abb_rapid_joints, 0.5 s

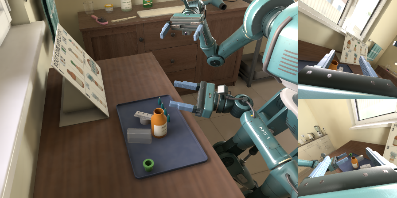R joints 20 32 13 134 -91 74 -10, 406 -163 300, 51 84 -16, 85 -53 -7, 110. L joints 25 26 -64 126 -49 -56 -94, 452 1 171, 93 -34 13, -36 -90 26, 76. Torso joints 319. Base. Camera 608 638 637, -9 -80 -59, -99 14 -4
T_ROB_R: MoveAbsJ [19.6,32.5,13.4,134.5,-91.2,73.7,-10.3], vmax, fine, tool0;
T_ROB_R: g_MoveTo 110.0;
T_ROB_L: MoveAbsJ [24.8,25.8,-64.4,126.3,-49.4,-55.7,-94.4], vmax, fine, tool0;
T_ROB_L: g_MoveTo 75.7;
Set_torso [318.8];
Set_base [0.0,0.0,0.0];

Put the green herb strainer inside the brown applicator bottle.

T_ROB_R: MoveAbsJ [19.7,32.5,13.4,134.5,-91.1,73.8,-10.3], vmax, fine, tool0;
T_ROB_L: MoveAbsJ [30.9,29.6,-71.3,125.6,-30.3,-68.6,-109.0], vmax, fine, tool0;
